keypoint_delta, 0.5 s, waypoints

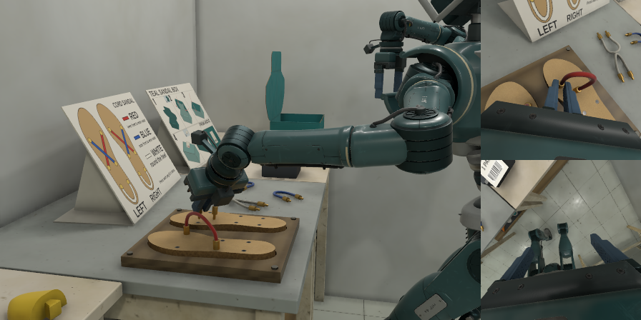R 448 115 1466, 0 100 0, 68 0 74, 110. L -81 306 951, -37 71 60, 85 0 52, 11. Base. Camera 375, 0 21 98, 100 0 0

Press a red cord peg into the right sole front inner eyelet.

R500500500 L498512498490501495508501506 B500500500
